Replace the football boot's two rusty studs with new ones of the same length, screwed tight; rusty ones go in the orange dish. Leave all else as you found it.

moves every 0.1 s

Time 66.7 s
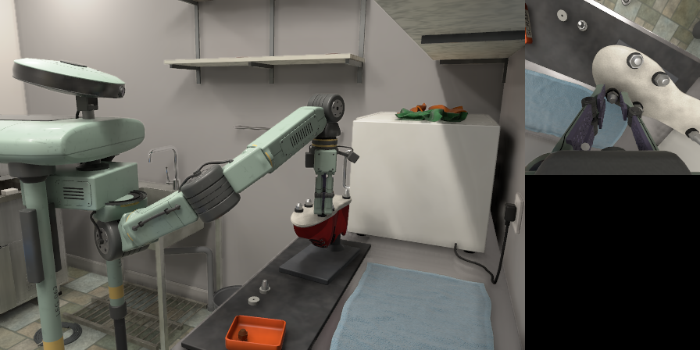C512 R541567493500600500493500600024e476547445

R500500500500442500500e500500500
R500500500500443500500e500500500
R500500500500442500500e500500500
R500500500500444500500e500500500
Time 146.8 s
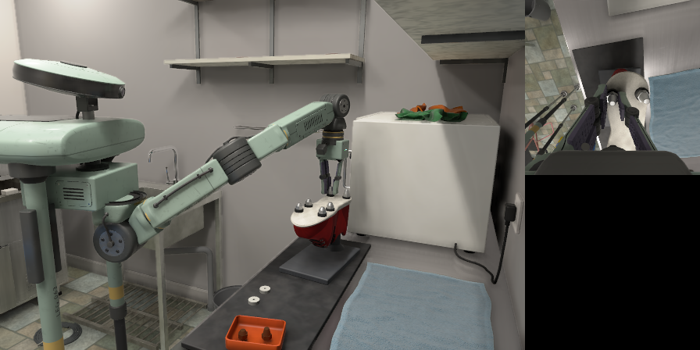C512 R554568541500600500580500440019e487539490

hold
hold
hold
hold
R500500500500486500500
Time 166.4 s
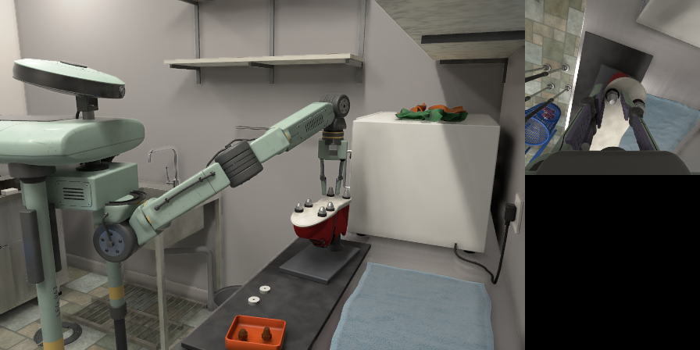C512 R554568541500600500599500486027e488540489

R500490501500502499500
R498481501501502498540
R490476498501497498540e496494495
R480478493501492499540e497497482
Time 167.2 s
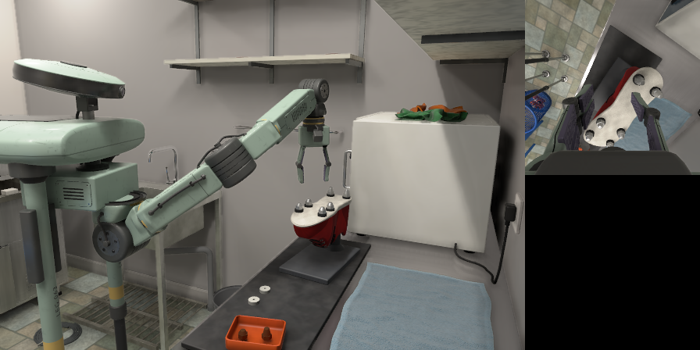C512 R538557536503600501600497506066e483537475

R476499492500490502500
R481500494500491501500
R490500496
R497500499
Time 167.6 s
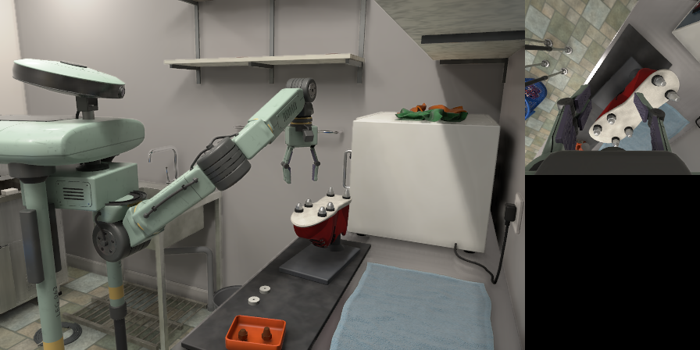C512 R531557533503600501598497518070e481536468

hold
hold
hold
hold
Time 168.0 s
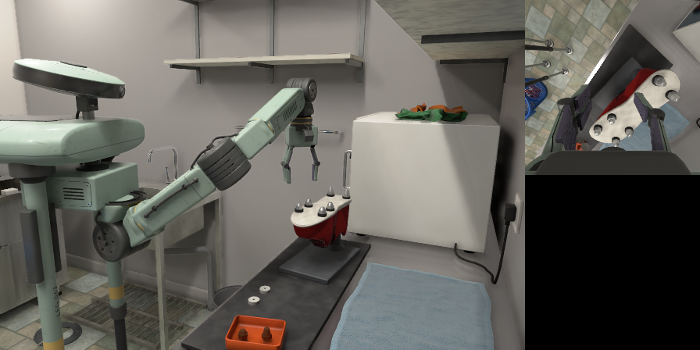C512 R530557533502600501598498518070e481536468

hold
hold
hold
hold
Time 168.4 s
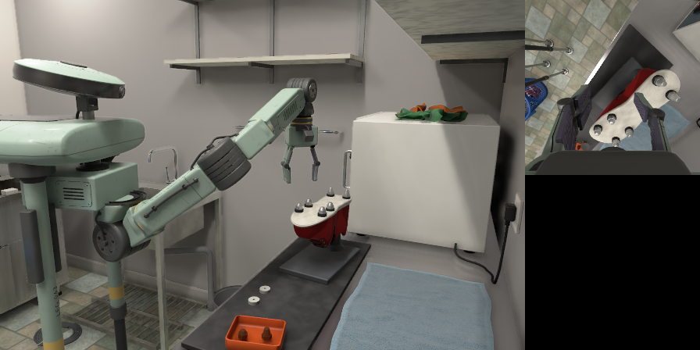C512 R530557533502600501598498518070e481536468

hold
hold
hold
hold
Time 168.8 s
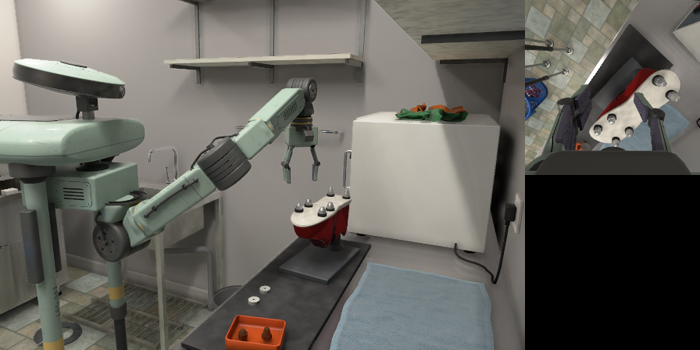C512 R530557533502600501598498518070e481536468

done
